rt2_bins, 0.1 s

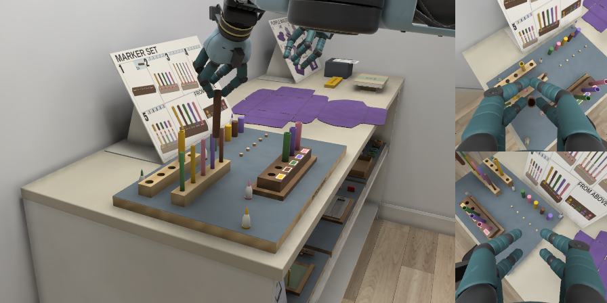R 518 -253 248, 38 39 -84, 71 -71 0, 27, tips 19 -22 131, 19 22 131, -19 22 131, -19 -22 131. L 559 131 249, 44 -32 -84, -61 -80 -1, 0, tips 19 4 131, 19 -9 131, -19 -13 131, -19 15 131. Base. Camera 151 905 456, 41 -84 -37, -89 -45 3

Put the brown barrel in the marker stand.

0 128 128 128 128 128 128 193 128 128 128 128 128 128 128 128 128 128 128 128 115 118 123 128 128 133 255 128 128 128 128 128 128 128 128 128 128 128 128 128 128 128
